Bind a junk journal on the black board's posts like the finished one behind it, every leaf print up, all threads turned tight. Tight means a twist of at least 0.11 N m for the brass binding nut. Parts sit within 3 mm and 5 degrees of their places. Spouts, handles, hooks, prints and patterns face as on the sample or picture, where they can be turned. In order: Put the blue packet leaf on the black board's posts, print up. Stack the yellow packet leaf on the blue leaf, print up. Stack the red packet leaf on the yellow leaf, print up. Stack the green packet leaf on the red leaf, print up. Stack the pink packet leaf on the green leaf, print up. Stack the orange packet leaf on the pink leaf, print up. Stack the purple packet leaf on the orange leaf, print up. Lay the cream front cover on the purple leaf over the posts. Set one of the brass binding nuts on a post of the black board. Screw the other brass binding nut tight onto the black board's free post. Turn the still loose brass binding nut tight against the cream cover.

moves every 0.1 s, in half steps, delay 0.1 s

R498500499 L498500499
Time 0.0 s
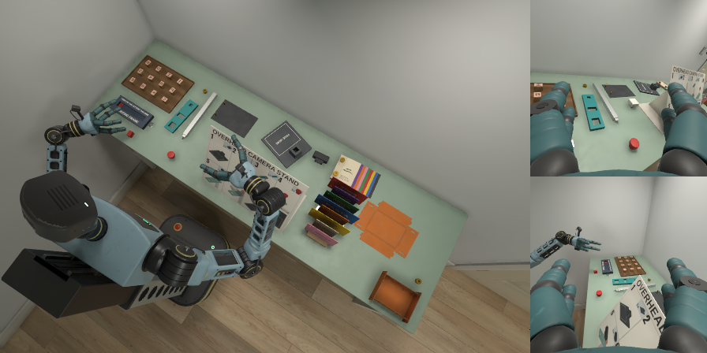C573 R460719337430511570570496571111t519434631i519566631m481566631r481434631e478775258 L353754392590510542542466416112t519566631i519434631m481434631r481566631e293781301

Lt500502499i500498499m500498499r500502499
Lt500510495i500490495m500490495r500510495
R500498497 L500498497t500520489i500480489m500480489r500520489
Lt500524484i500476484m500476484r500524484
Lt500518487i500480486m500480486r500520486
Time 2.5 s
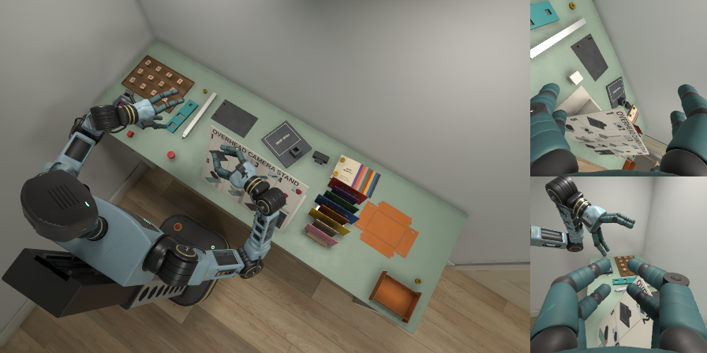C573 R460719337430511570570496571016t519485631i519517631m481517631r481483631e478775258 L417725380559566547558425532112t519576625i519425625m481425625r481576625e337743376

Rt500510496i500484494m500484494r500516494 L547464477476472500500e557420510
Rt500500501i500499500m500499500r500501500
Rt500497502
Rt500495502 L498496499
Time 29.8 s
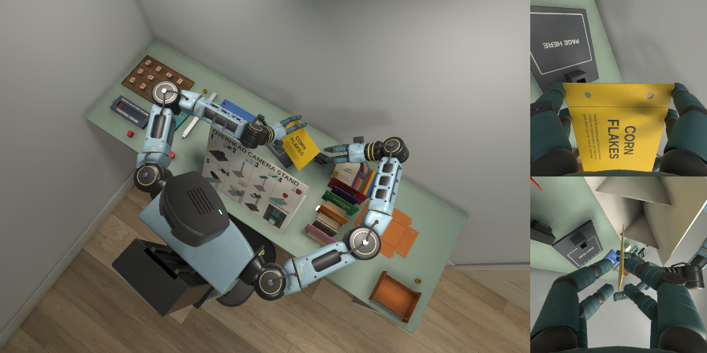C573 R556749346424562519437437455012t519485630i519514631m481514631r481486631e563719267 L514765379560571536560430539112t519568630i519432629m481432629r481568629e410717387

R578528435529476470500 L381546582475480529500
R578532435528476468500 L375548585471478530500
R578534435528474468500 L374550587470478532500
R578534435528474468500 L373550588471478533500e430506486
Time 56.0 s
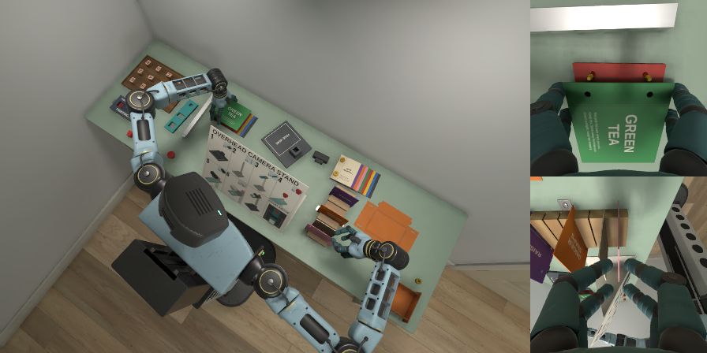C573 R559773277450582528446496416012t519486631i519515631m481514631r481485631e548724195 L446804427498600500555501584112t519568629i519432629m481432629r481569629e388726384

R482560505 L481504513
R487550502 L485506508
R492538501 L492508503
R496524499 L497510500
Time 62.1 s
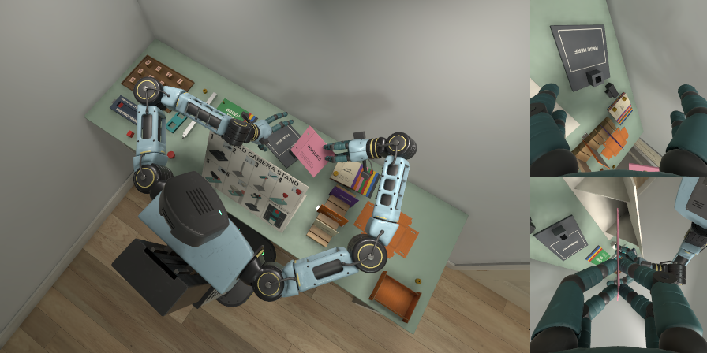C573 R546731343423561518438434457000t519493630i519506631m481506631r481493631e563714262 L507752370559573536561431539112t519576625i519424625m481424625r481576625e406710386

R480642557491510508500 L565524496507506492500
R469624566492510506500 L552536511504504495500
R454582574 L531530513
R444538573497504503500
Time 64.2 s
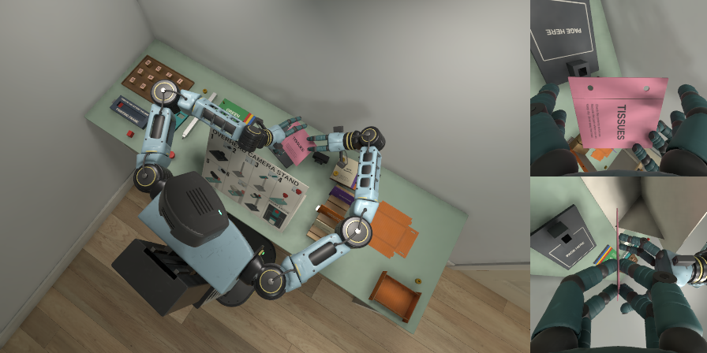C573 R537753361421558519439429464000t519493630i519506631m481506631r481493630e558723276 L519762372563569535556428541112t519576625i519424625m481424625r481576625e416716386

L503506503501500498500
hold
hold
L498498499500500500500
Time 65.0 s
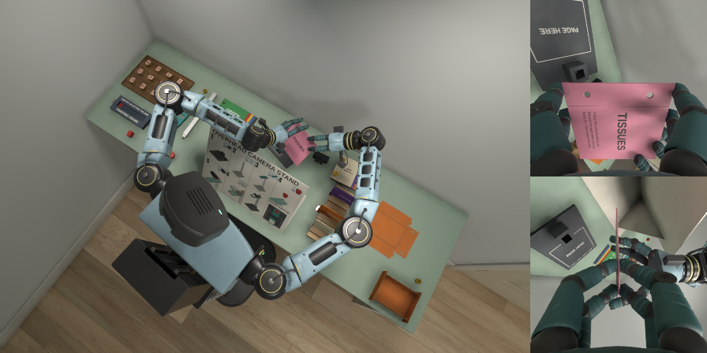C573 R537753361421558519440429464000t519493630i519506631m481506631r481493630e558723276 L520763373563569535556428541112t519568630i519431629m481431629r481568629e416717386

Lt500499500i500504501m500504501r500497501
Lt500496502i500507503m500508503r500493503
Li500506502
Lm500506503
hold
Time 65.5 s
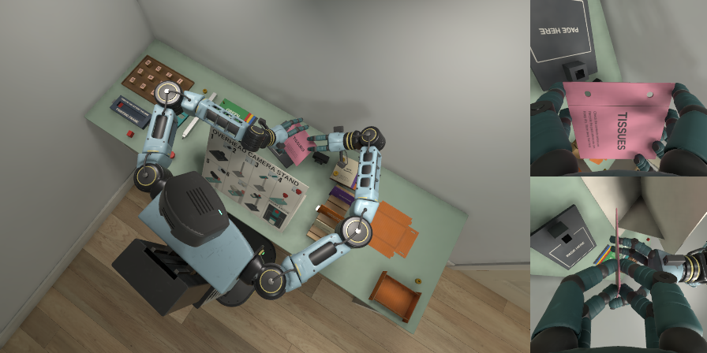C573 R537753361421558519439429464000t519493630i519506631m481506631r481493630e558723276 L520763373563569535556428541112t519568630i519432629m481432629r481568629e416717386

hold
Lm500507502r500494502
hold
Rt500505498i500490495m500490495r500511495
Rt500502499i500496498m500497498r500504498
Rt500499500i500501500m500501500r500499500
Rt500497500i500503500m500503500r500497500 L500500497
Rt500495500i500505500m500505500r500495500
Rt500493500i500506500m500508500r500494500
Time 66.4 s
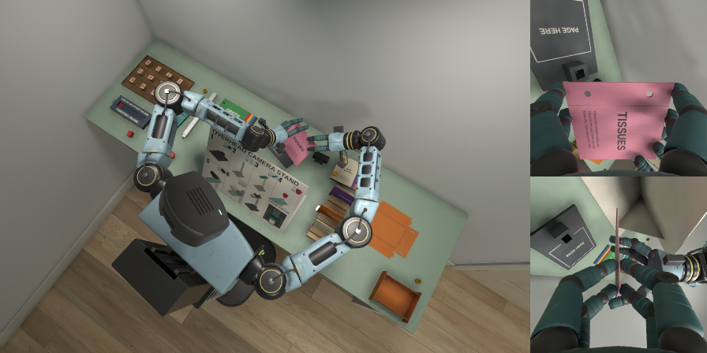C573 R537753361421558519440429464003t519490630i519510631m481509631r481489631e558723276 L520764373563569535556428541112t519568630i519432629m481432629r481568629e416717386

Rt500496501m500506500
Rr500498500
R503496497i500501500m500501500
R524480491
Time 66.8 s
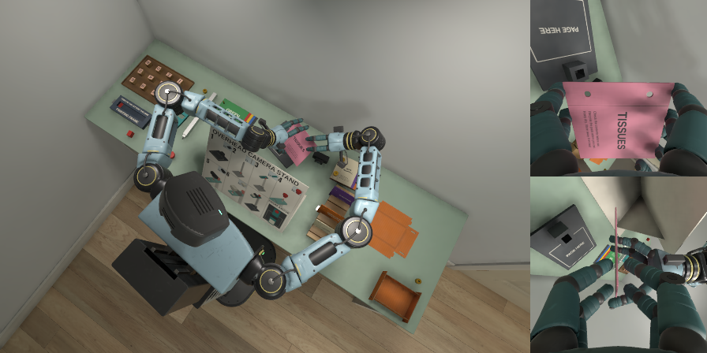C573 R537753361421558519440429464012t519486631i519514631m481514631r481485631e558723276 L520764373563569535556428541112t519568630i519432629m481432629r481568629e416717386

R548464481503498497500 L495500503
R565470450509492489500 L476504519499498502500e475496502
R569486417517486480500 L452506537496496505500e446494504
R563506391524480476500 L423498558488492514500
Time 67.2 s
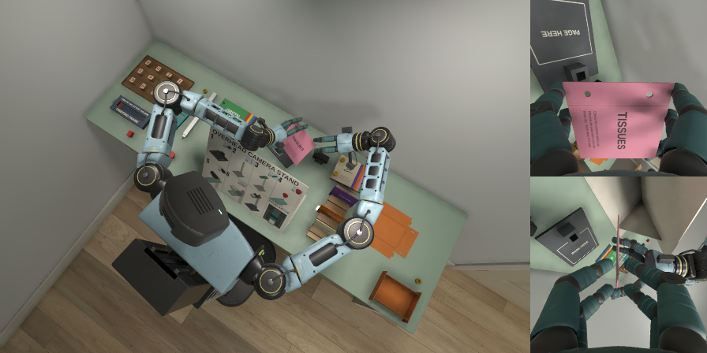C573 R546749354423561519437434459012t519486631i519514631m481514631r481485631e560721272 L517764376562570535556429542112t519568630i519432629m481432629r481568629e413716386

R555520379526478473500 L401488571482488521500
R548528375528476471500 L389494578476484527500
R545532375529474470500 L382506583475482531500
R545534375530474468500 L382522583475480531500
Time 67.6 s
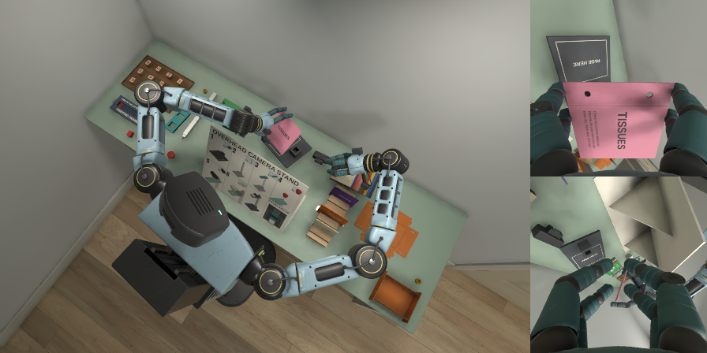C573 R555753334431569521434452442012t519486631i519514631m481514631r481485631e566721251 L500764388550581531561442554112t519568630i519432629m481432629r481568629e397715386

R547534376530474468500e503502378 L382532583474480533500e437504487
R548534375528474468500 L384540582474480533500e442506487
R547532373528474468500 L382542580474482533500e455504487
R545534375528474468500 L384542582475482531500
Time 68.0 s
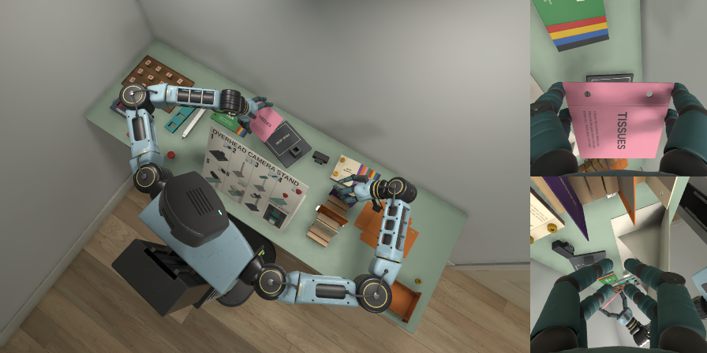C573 R563759314441577524437475427012t519486631i519514631m481514631r481485631e566722230 L481770402531592523563462568112t519568630i519432629m481432629r481568629e387716384

R543536381528474471500 L384544582475482531500
R535550405521480476500 L385552580475482531500
R522560435514486483500 L389562578477482530500
R512548465 L395574575478482528500
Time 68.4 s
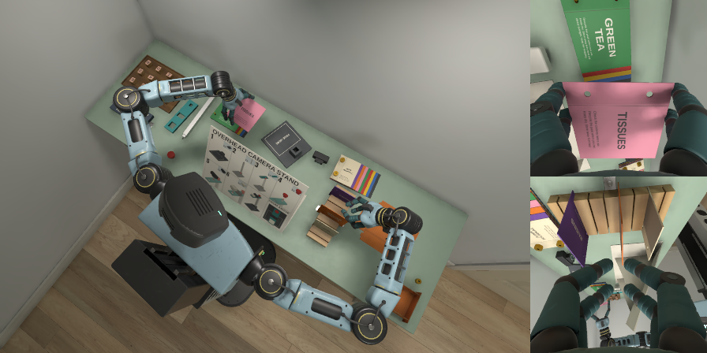C573 R570766298450581529444494417012t519486631i519514631m481514631r481485631e561724215 L462779415513598511560483578112t519568630i519432629m481432629r481568629e383719382

L403586569479484527500
R501510493 L421596554484488521500
L443600538488492516500
L466590521
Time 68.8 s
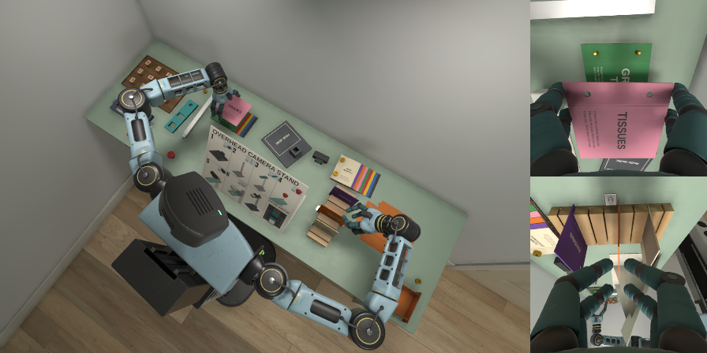C573 R570770296451582529445496417012t519486631i519514631m481514631r481485631e560724213 L449794425500600501556499583112t519568630i519432629m481432629r481568629e386723383

L482574508
L493548502502498501500
hold
hold
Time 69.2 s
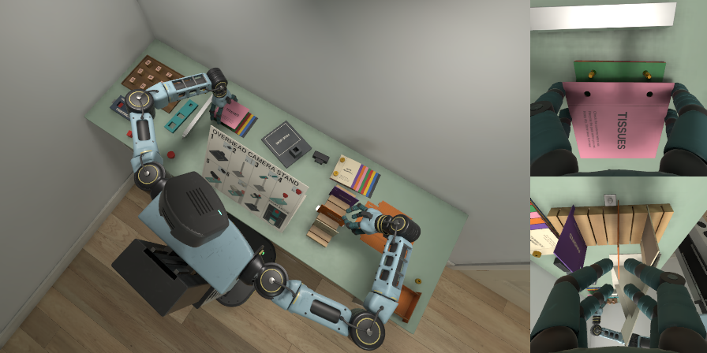C573 R570770296451582529445496417012t519486631i519514631m481514631r481485631e560724213 L447804427498600500554501584112t519568630i519432629m481432629r481568629e388726384

hold
hold
R490526505 L492500503
R483550507 L485502508
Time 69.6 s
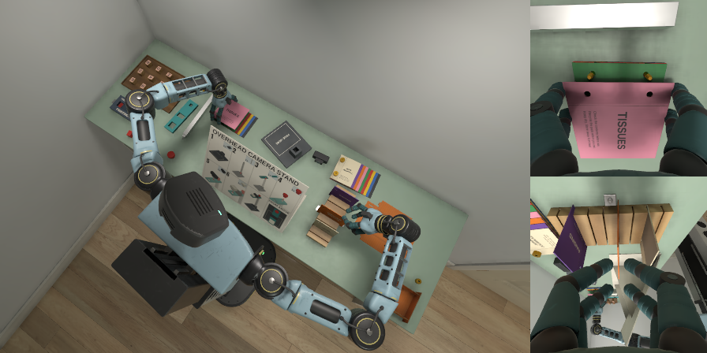C573 R570771296451582529445496417012t519486631i519514631m481514631r481485631e560724213 L446804427498600501554501584112t519568630i519432629m481432629r481568629e387726384

R482564508500498500500 L481502513501502498500
R485560505 L481502513m500508503r500495502
R490550502 L485504508
R492540501500500500500 L492508503
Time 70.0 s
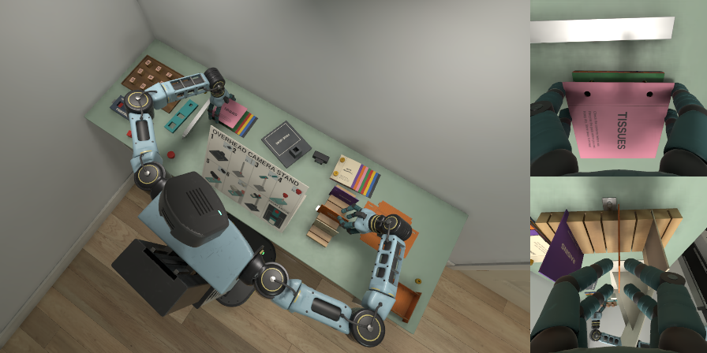C573 R568781297450582528446496416012t519486631i519514631m481514631r481485631e561726214 L444804429499600501555500583112t519568630i519432629m481432629r481568629e386726384

L496512499
R496512499 L498514499e512496505
L500516497e510498504
L501514498
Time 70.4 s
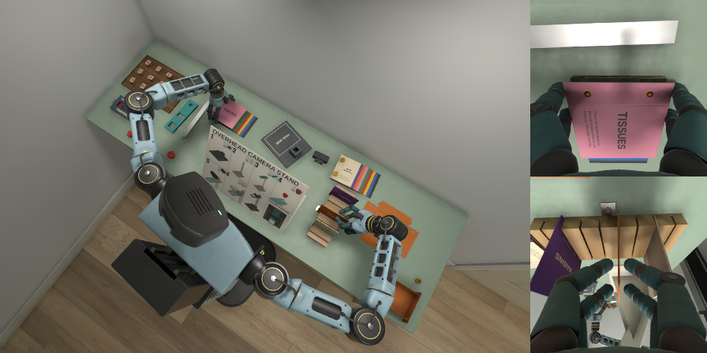C573 R567784298450582528446496416012t519486631i519514631m481514631r481485631e561726214 L443807429499600501555500583112t519568630i519432629m481432629r481568629e387726384

L500512500
L497508500
L496506499
R498498499 L497506497
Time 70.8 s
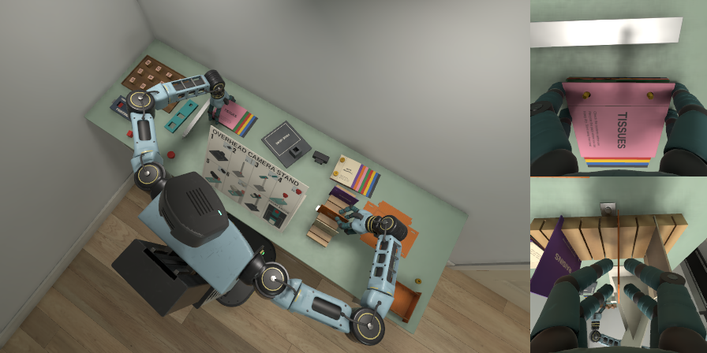C573 R567784297450582528446496416012t519486631i519514631m481514631r481485631e561726214 L443808429499600501555500583112t519569630i519432629m481432629r481568629e387727384

hold
L500504497
L498504499
hold
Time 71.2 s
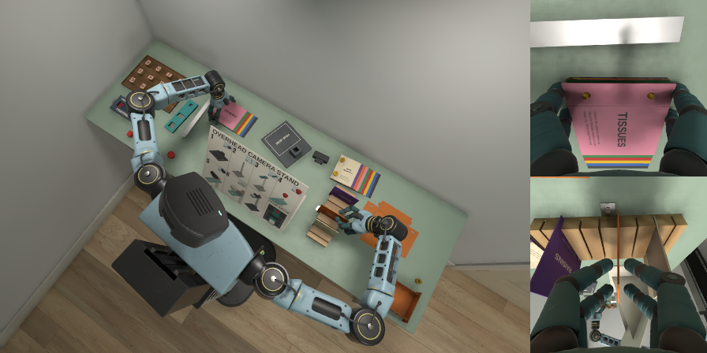C573 R567784297450582528446496416012t519486631i519514631m481514631r481485631e561726214 L443809429499600501555500583112t519569629i519432629m481432629r481569629e388727384

hold
L496506499
hold
L496508499
L497506500
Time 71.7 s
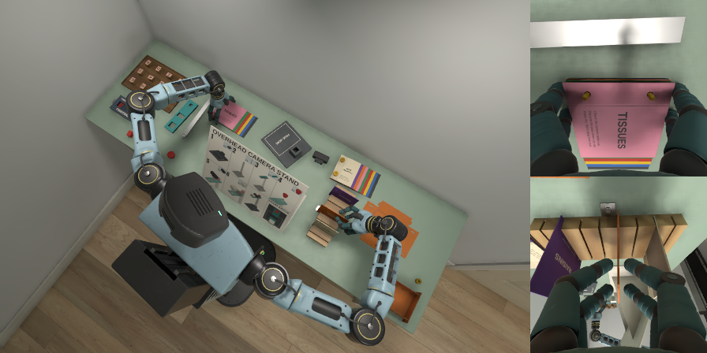C573 R567784297450582528446496416012t519486631i519514631m481514631r481485631e561727214 L443810429499600501555500583112t519569630i519432629m481432629r481569629e388727384

hold
hold
L497502500
L496502499
L497500497
hold
L498502499
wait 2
R498502499t500505500i500495500m500495500r500504500 Lt500497501i500504502m500505502r500496502
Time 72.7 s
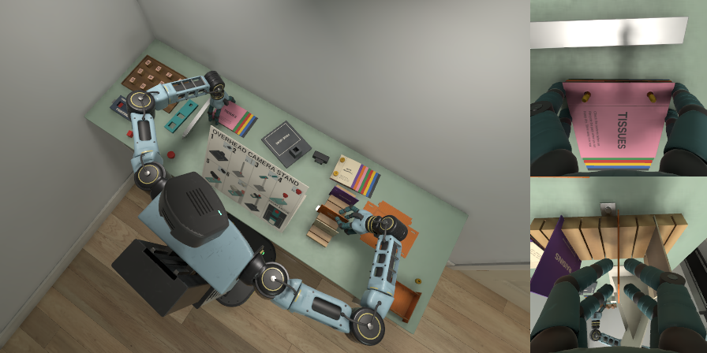C573 R567784297450582528446496416012t519486631i519514631m481514631r481485631e561726214 L443810429499600501555500583112t519569630i519432629m481432629r481569629e387727384

R498504499 Lt500499501i500501501m500502501r500499501
R498504499t500506500i500495500m500494500r500504500 Lt500501499i500499500m500499500r500501499
Rt500506500i500495500m500494500r500504500 Lt500503498i500497499m500497499r500503498
Ri500495500m500494500r500504500 L497500500t500505497i500495498m500495498r500505497
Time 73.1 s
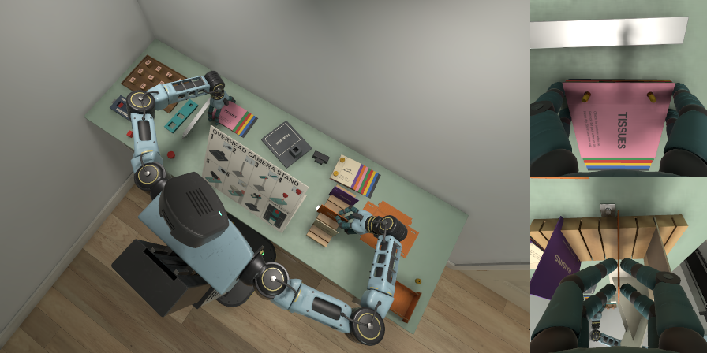C573 R567785297450582528446496416000t519493632i519509631m481509631r481490631e561727214 L443810429499600501555500583112t519570629i519430629m481430629r481570628e387727384

R498496499t500501500i500497500m500499500r500504500 L498494499t500508495i500490494m500490494r500509494
R498480499t500500499i500500499r500504500 L498466499t500505497i500492495m500490494r500508494
R500458500t500505498i500495498m500494498r500502499 L505432494501500498500t500502499i500497498m500495497r500503499
R500426500t500509496i500489495m500488494r500507496 L528410471507504492500m500501500r500499501
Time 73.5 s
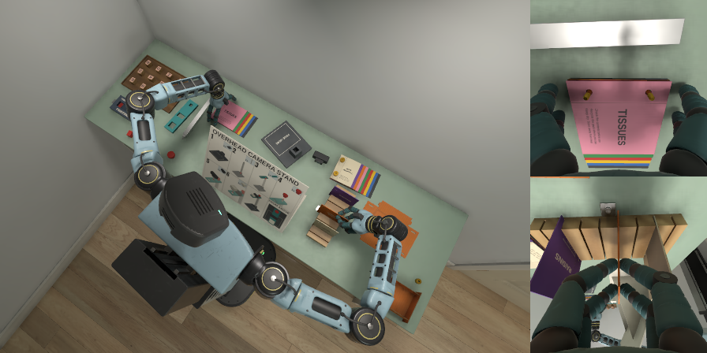C573 R567782298450582528446496416000t519493631i519508631m481508632r481492631e560726214 L443806429499600501555500584112t519577625i519422624m481421624r481578623e386726384

R502398501t500511495i500484493m500483492r500512494 L557402444513510485500
R502374501t500511495i500484492m500483492r500514493 L580406421520516480500m500502501
R499362507499502502500m500485492 L593412409521518476500
R489370528495506506500m500486493e515474537 L598418403522520474500e491490495
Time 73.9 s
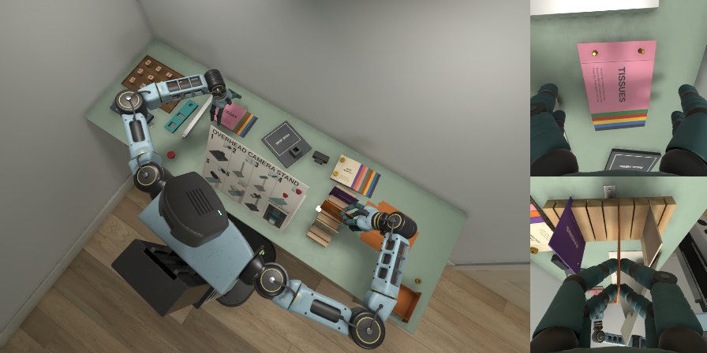C573 R568764298450582528445496416000t519494631i519507631m481506631r481493631e561724214 L455790418509599511560486579112t519576625i519423625m481423625r481577625e381722382

R474390554488510514500e523474562 L601420402524520473500i500501500e501478498
R459430584482516521500 L602422401524520473500
R445466606475520526500 L602422401522520472500
R437492618472522529500 L602422401522520472500
